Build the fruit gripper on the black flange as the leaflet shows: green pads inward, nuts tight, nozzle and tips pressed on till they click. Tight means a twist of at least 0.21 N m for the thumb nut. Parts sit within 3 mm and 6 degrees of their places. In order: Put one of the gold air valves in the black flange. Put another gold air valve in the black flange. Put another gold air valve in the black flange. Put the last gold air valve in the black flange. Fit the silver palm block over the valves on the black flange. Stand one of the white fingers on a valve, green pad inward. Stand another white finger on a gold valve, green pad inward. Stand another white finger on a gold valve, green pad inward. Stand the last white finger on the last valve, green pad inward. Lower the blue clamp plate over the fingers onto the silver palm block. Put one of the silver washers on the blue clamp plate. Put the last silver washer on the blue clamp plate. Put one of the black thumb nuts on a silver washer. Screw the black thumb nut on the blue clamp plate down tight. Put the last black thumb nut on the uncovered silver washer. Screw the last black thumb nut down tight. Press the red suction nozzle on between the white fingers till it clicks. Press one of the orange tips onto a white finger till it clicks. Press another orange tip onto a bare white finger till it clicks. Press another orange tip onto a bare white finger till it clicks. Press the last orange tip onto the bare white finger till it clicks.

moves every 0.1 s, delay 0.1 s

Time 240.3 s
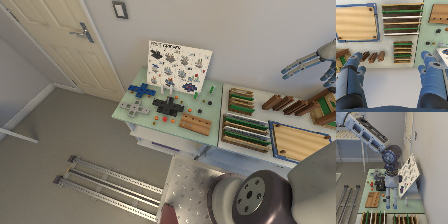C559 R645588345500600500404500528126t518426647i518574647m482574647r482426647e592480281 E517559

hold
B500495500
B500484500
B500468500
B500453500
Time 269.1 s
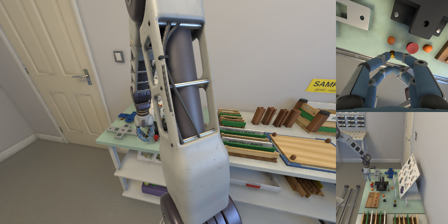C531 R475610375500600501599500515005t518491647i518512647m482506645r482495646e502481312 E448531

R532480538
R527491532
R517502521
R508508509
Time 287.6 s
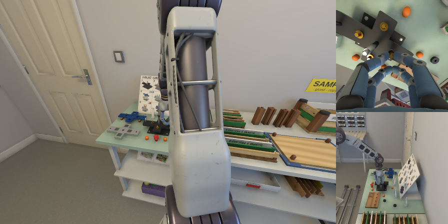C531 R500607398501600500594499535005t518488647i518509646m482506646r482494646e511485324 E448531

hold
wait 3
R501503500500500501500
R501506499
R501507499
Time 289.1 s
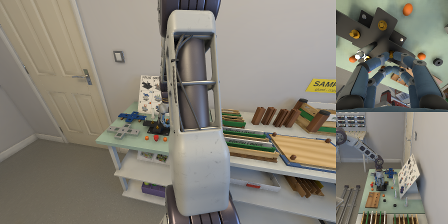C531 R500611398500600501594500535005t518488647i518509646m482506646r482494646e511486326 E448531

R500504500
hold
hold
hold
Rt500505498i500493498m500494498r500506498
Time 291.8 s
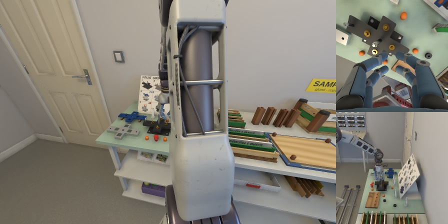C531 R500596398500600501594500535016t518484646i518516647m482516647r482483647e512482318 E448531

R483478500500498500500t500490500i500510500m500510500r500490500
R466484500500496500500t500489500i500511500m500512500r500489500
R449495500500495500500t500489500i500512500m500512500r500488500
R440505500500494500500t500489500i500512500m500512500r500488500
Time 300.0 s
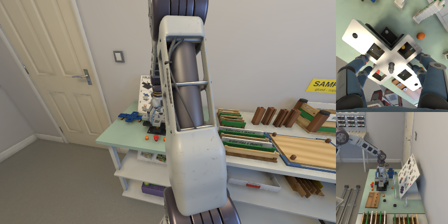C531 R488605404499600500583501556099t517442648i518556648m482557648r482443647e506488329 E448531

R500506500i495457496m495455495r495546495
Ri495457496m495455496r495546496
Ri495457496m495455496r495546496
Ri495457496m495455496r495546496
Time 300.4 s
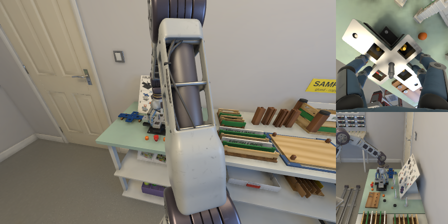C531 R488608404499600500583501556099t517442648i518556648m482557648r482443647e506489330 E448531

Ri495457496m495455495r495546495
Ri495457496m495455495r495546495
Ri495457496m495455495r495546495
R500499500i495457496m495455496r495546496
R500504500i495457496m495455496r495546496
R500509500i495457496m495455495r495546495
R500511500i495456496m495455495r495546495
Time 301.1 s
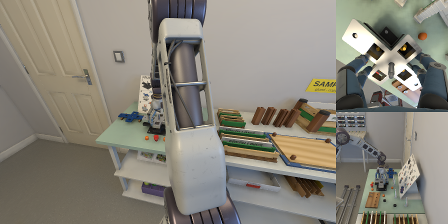C531 R487608404499600500583501556099t517442648i518556648m482557648r482443647e506489330 E448531

R500508500i495457496m495455495r495546495
R500505500i494457495m495455495r495546495
Ri494457495m494455495r494546495
Rt504527500i494457496m494455495r494546495
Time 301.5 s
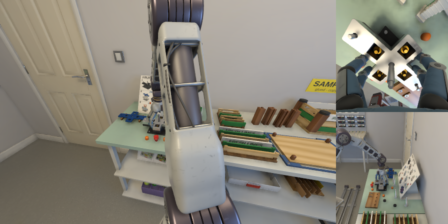C531 R487612404499600500583501556099t517442648i518556648m482557647r482443647e505490332 E448531

Ri494457496m494455495r494546495
R500501500t502519502i497467499m497466499r497535499
Rt501507501i498489501m498488501r498512501
R500500500499501500500t500499500i500501500m500501500r500500501
Rr500499500
hold
Rt501500500i500501500m500500501r500499500
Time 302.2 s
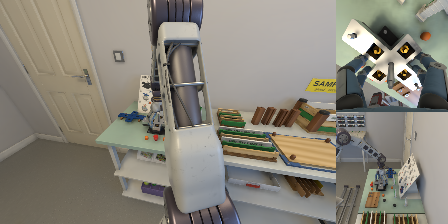C531 R487612404499600500583501556104t517439648i518559647m482559647r482440647e505491332 E448531

R500500500500500500500t501498500i500502500m500502500r500498500
Rt501493499i500507500m500507500r500493500
Rt501492499i500509500m500508500r500492500
Rt501495499i500507499m500507499r500494499
Rt501499499i500502499m500501499r500499499
Rt501501500r500501500
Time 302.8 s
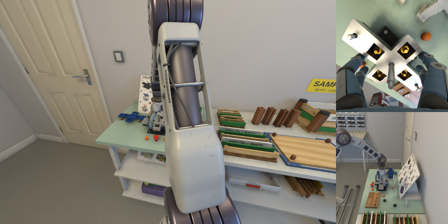C531 R487612404499600500583501556119t518432646i518567647m482567647r482432647e505491332 E448531

Rt500501500r500501500
hold
R500499500
R500492500
R500482502500501500500
R496474509500505500500
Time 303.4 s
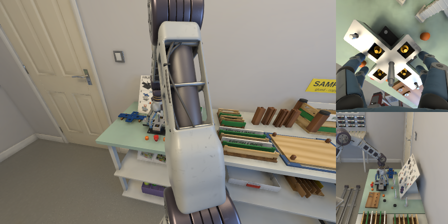C531 R487610404499600500583501556119t518433647i518567646m482567646r482433647e505490331 E448531

R491471519500511500500
R483476533500520500500
R480483541500525499500
R485493530499518499500
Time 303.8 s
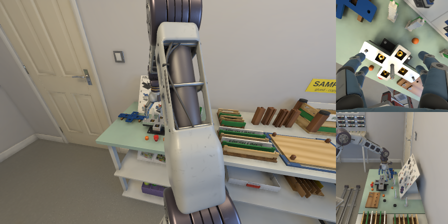C531 R483600414499600500593501538119t518433647i518567646m482567646r482433647e504490332 E448531

hold
hold
R500500500
R500499501t500502500i500498500m500498500r500501500
R499496503500502500500t500505500i500494500m500494500r500505500
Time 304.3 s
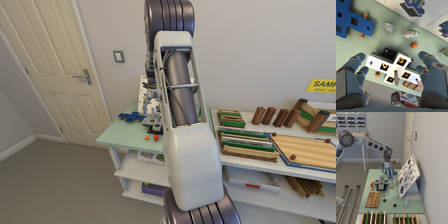C531 R480598419500600499596501527119t518433647i518567646m482567646r482433647e502495337 E448531

R497493508500505500500t500508500i500491500m500491500r500508500
R491499518500510500500t500510500i500490500m500490500r500510500
R487509526500515500500t500509500i500489500m500489500r500510500
R486514527500517500500t500507500i500489500m500489500r500511500
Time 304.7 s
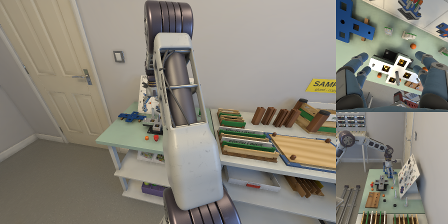C531 R478597423500600500598501520102t518441647i518559647m482558646r482440647e501496339 E448531

R488511524501515500500t500505500i500488500m500488500r500511500
R491508518500511500500t500505500i500489500m500488500r500511500
R495505511500507500500t500507500i500488500m500488500r500511500
R498502505t500508500i500488500m500488500r500511500
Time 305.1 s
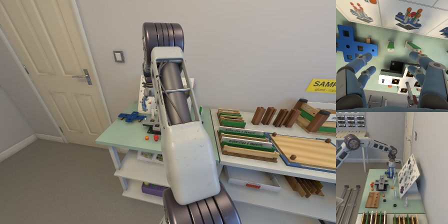C531 R473602433500600499600500498078t518450647i518544646m482543646r482455647e497506349 E448531

Rt500509500i500488500m500488500r500512500
Rt500509500i500488500m500488500r500512500
R500500500t500509500i500488500m500488500r500512500
Rt500509500i500489500m500489500r500512500
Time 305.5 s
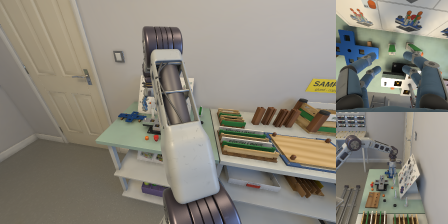C531 R473602434500600499600500497056t518459647i518531647m482531647r482467647e497506349 E448531

Rt500510500i500495500m500495500r500506500
Rt500511500i500496500m500496500r500506500
Rt500511500r500504500
Rt500504499i500493498m500493498r500508498
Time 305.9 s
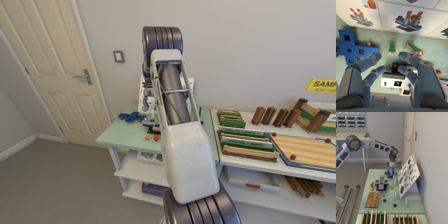C531 R473602434500600499600500497033t518473647i518522647m482521647r482477647e497506349 E448531

Rt500501500i500499500m500499500r500501500
Rt500502500r500500499
Rt500506499i500494499m500494499r500507498
Rt500515495i500480492m500481492r500520492
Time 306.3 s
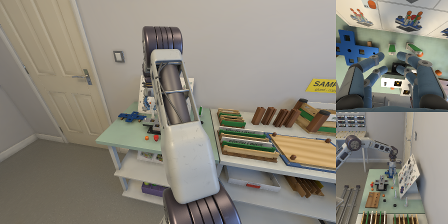C531 R473602434500600500600500497026t518477646i518519646m482519646r482481646e497506349 E448531

Rt500501500i500501500m500502500r500498501
Ri500507502m500508502
Rt500492503i500504504m500504504r500496504
Ri500507502m500507502r500493501
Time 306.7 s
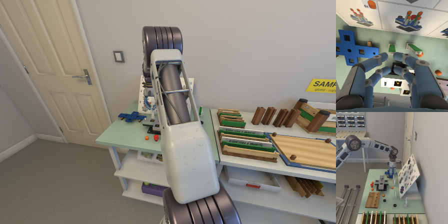C531 R473602434500600500600500497019t518481646i518516646m482517646r482483646e497506349 E448531

hold
hold
hold
hold
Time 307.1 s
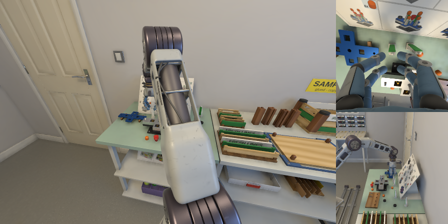C531 R473602434500600500600500497026t518479647i518520647m482520647r482480646e497506349 E448531

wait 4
R500508500
R501515500500500499500
R501517500
R500512500
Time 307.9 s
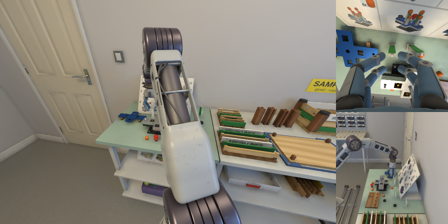C531 R473605434500600499600500497026t518479647i518521647m482521647r482479646e497507350 E448531

R500507500
hold
R500500500
hold
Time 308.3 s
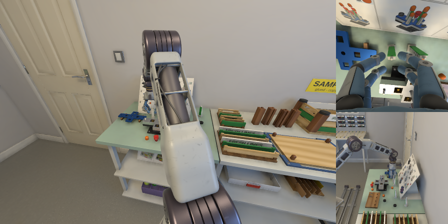C531 R473608434500600500600500497026t518479647i518521647m482521647r482479646e497508350 E448531

Rt500502500i500498500m500498500r500501500
Rt500505500i500495500m500495500r500504500
Rt500505500i500495500m500495500
Rt500505500i500494500m500494500r500504500
Rt500505500i500494500m500494500r500504500
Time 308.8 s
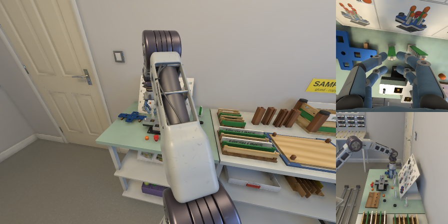C531 R473608434500600500600500497018t518483647i518517647m482517647r482482646e497508351 E448531

Rt500503500i500497500m500494500r500504501
Rt500500499i500500499m500494500r500504501
Rm500494500r500505500
Rm500494499r500506499
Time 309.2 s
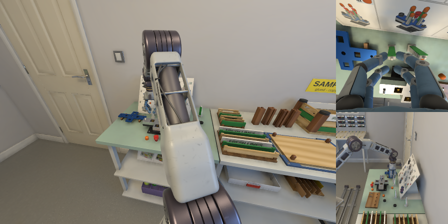C531 R473608434500600500600500497016t518484647i518516647m482510647r482486647e497508351 E448531

Rm500494500r500506500
Rt500499500r500505500
Rm500498500r500505500
Rt500502500i500496499m500496498r500504498
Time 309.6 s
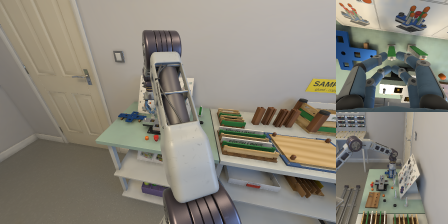C531 R473608434500600500600500497018t518483646i518516647m482505647r482491647e497508351 E448531

Rt500508497i500489496m500488494r500511494
Rt500513495i500482492m500481489r500518490
Rt500514495i500481492m500480489r500519490
R500499500t500513495
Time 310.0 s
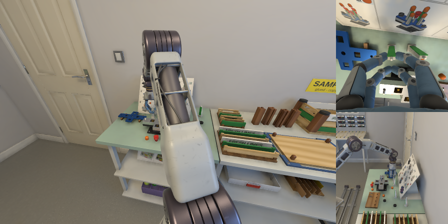C531 R473608434500600500600500497013t518485646i518514646m482504646r482493646e497508351 E448531

R500492500
R500483499
R502471493500501500500
R504464484500502500500
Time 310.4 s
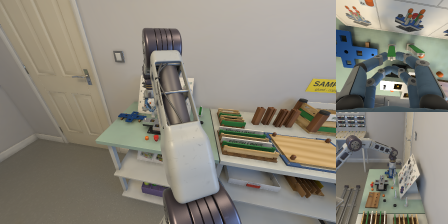C531 R473604434500600500600500497013t518485646i518514646m482504646r482493646e497507350 E448531

R508460471500503500500
R510462461500504500500
R512463454500504500500
R512464453499504500500
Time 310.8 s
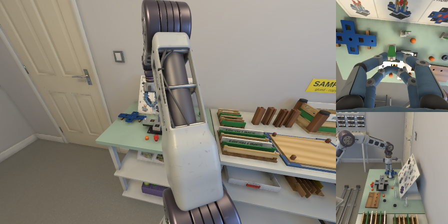C531 R477586419500600500600500492013t518485646i518514646m482504646r482493646e502491332 E448531

R512465454499504500500
R512466454499504500500
R512471452500505500500
R512482453499505500500
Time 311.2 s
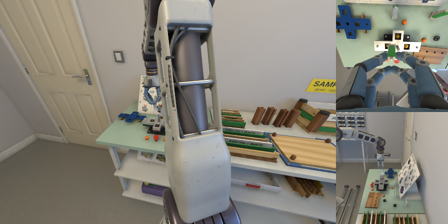C531 R482573399500600500599500485013t518485646i518514646m482504646r482493646e507480312 E448531

R509509466499503500500
R505534483
R501543494
R500535499
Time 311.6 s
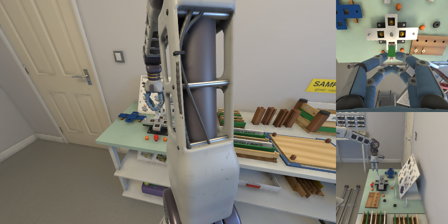C531 R485582390500600500598500483013t518485646i518514646m482504646r482493646e509478308 E448531

R500524500
R500515500
R500506500
hold
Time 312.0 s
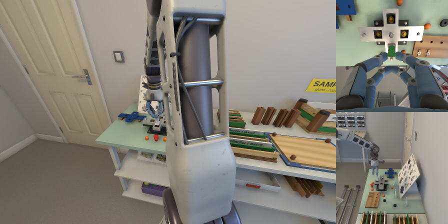C531 R485589390500600499599500483013t518485646i518514646m482504646r482493646e508480311 E448531

R500500500
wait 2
R500503501498501501500
R500506502496502502500
R500508502497501502500
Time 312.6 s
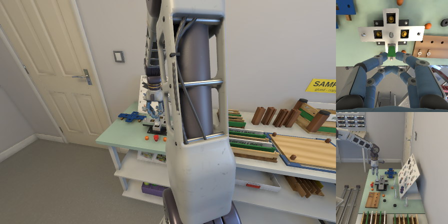C531 R485590390499600498598501482013t518485646i518514646m482504646r482493646e508480313 E448531

R500507501
hold
hold
hold
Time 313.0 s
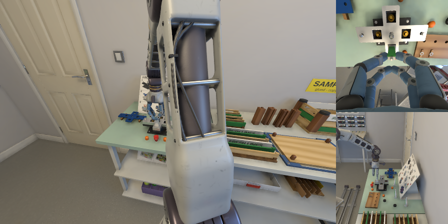C531 R485592390498600496598502481013t518485646i518514646m482504646r482493646e508481314 E448531

R500500500
R500501500
R500503500
R500505500
R500505500
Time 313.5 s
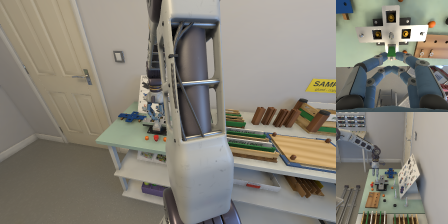C531 R485593390498600496598502481013t518485646i518514646m482504646r482493646e508481314 E448531

R500504500
hold
R500501500
hold
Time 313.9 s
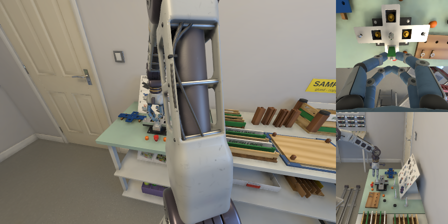C531 R485595390498600496598502481013t518485646i518514646m482504646r482493646e507481315 E448531

hold
Rt500506498i500491497m500490496r500510496
Rt500501500i500499500m500499500r500501500
Rt500499500i500501500m500501500r500499500
hold
Rt500499499i500500499m500500499r500499499
Ri500501499m500501499
Rt500495500i500505500m500505500r500495500
Rt500494500i500506500m500509500r500491500
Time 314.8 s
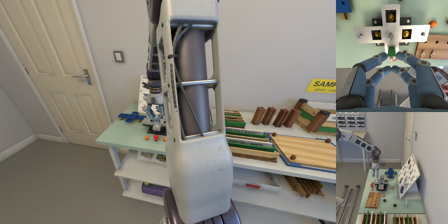C531 R485595390498600496598502481018t518483646i518517646m482506646r482491646e507481315 E448531

Ri500505501m500512501r500490501
Rt500499500i500502500m500510500
Ri500499500m500507500
Rt500502500
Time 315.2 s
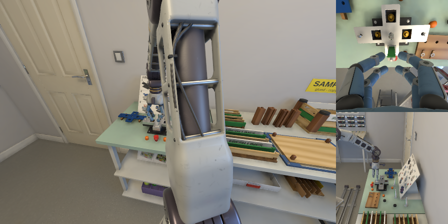C531 R485595390498600496598502481028t518478646i518522646m482516647r482482647e507481315 E448531

R500496500
R500489500
R501483506t500501501
R502480517
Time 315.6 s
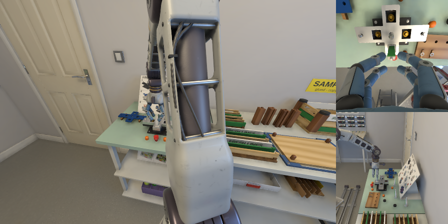C531 R485592390498600496598502481025t518479646i518520646m482520646r482480647e508481314 E448531

R503488531500499499500
R504503543501498499500
R505515552501497500500
R506518555502497500500
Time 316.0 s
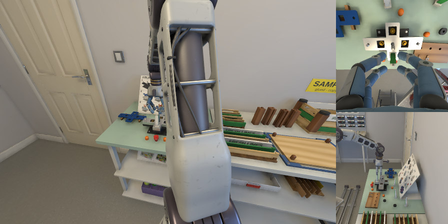C531 R486588402499600496599501483024t518480647i518520646m482520646r482480647e507484321 E448531

R506518553502497499500
R505517550502498499500
R504516543502498500500
R504515534502498500500
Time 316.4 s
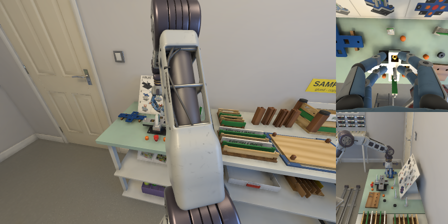C531 R488596423499600498599500487024t518480647i518520646m482520646r482480647e505496339 E448531

R503513522
R501511511
R500507503
R500504500
